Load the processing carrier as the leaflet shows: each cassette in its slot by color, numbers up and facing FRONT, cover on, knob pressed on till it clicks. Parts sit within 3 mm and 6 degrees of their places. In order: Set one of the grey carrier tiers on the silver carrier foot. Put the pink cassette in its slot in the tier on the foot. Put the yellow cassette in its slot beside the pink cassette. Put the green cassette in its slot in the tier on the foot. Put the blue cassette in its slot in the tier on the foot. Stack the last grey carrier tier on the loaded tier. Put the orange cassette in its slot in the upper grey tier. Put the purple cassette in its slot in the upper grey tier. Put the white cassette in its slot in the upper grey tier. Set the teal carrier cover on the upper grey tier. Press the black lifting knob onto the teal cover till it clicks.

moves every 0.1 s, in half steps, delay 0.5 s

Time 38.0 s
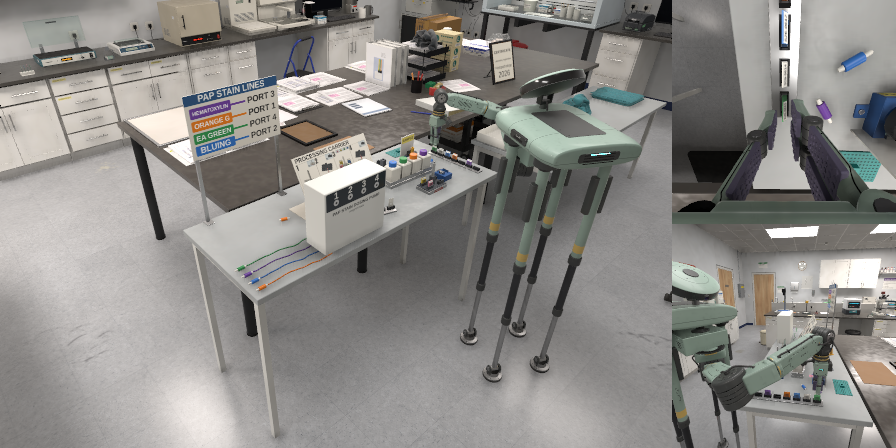C533 R632761855500600500424500435016e718723842

hold
R500500500500500500484
hold
hold
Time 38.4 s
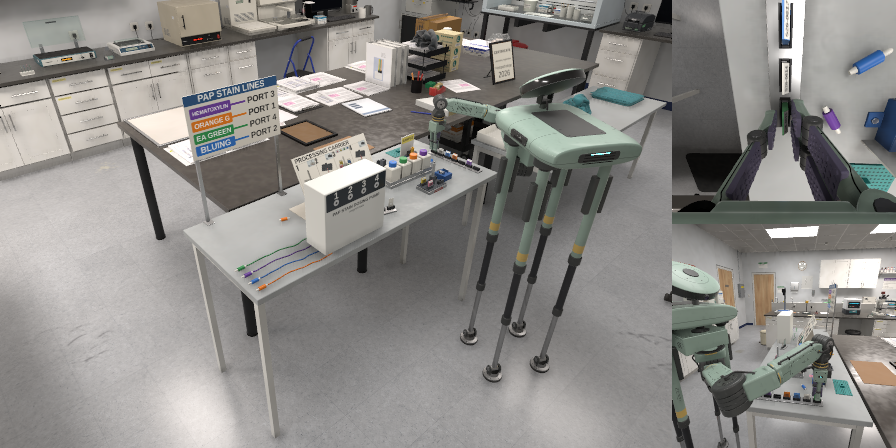C533 R632768855500600500424500435016e719726843

hold
hold
hold
R500492500
R500476500
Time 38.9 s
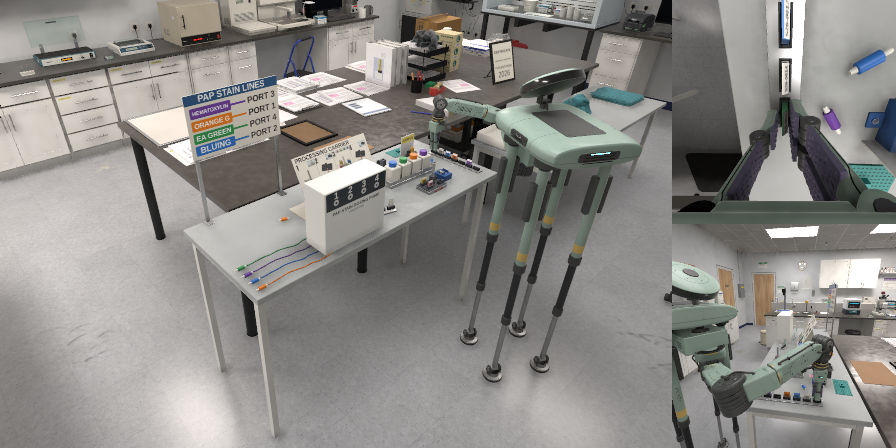C533 R632768855500600500424500435009e719726843

R500454500
R500436500e491462490
R501434494503492503500
R500444482510480508500
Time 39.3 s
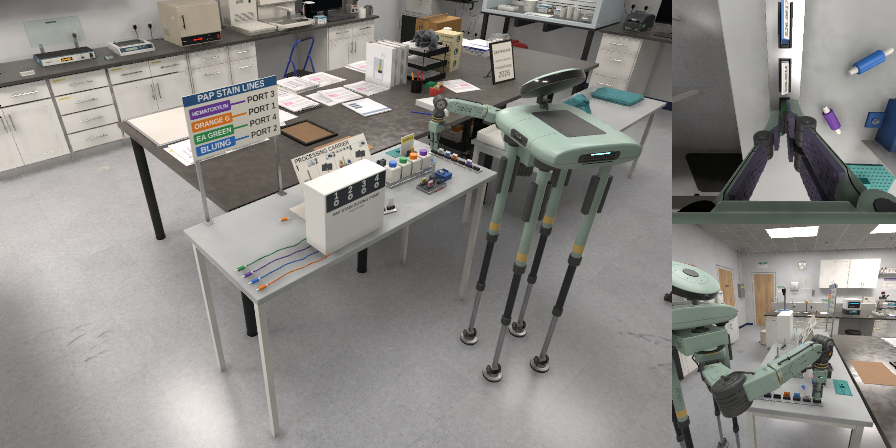C533 R632768855500600500424500435006e719726843

R499464467513470511500
R497478451513466513500
R501490440513464511500
R501498432514464509500e526504498
